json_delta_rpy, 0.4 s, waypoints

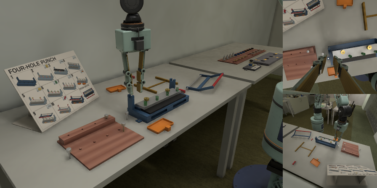R 601 -536 146, -2 1 -100, -95 31 2, 31. Base. Camera 1211 103 486, -66 -65 -39, -70 71 0

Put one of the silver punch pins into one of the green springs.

{"arm": {"position": {"x": 43.9, "y": -4.4, "z": -53.6}, "rotation": {"roll": -0.3, "pitch": -1.4, "yaw": -4.1}}}
